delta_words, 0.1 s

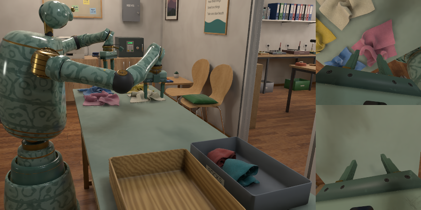R -12 338 1344, -1 100 6, 96 0 28, 71. L -292 283 1730, 3 100 -2, -48 0 -88, 52. Base. Camera 469, 1 28 96, 100 -2 0

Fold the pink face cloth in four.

R left 31 up 1 away 29 tipaway 1 cw 1 tipleft 1 close 4 L left 3 down 9 away 15 cw 5 close 4 B500500500
